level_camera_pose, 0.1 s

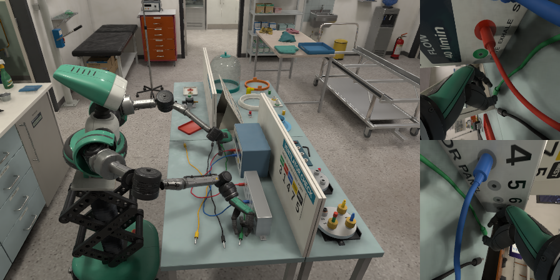R 132 929 785, -15 73 -66, 98 0 -21, 13, tips 15 27 124, 15 67 125, 7 43 74, -10 40 66, -22 39 60. L 74 930 1444, -26 72 64, -93 -1 -37, 12, tips 15 -27 124, 15 -66 125, 7 -43 75, -10 -41 66, -22 -39 59. Base. Camera 953, 0 53 85, 100 -1 0
R533732446485573434598500479013t500500500i500500500m500500500r500500500l500500500 L519732611474572564407499463012t500500500i500500500m500500500r500500500l500500500 B500500500

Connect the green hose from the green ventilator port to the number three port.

R533735446485573434598500479013r500500499 L518735611474572564407500463012m500500499r500500499
